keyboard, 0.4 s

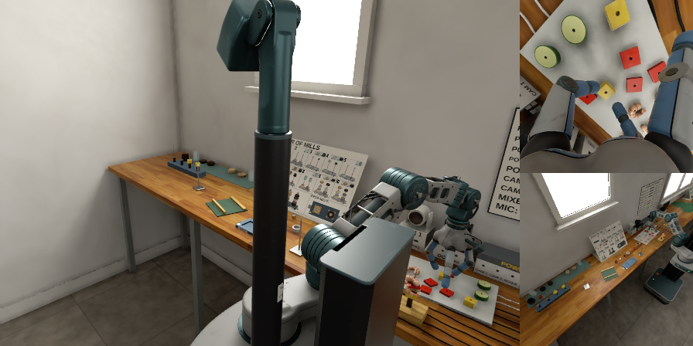R 641 651 941, 0 100 0, -87 0 50, 38, tips 0 -28 158, 124 0 138, 0 29 157, -124 0 138. Base. Camera 1558, 1 33 94, 100 -2 0

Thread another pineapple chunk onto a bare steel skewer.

> f25 w1
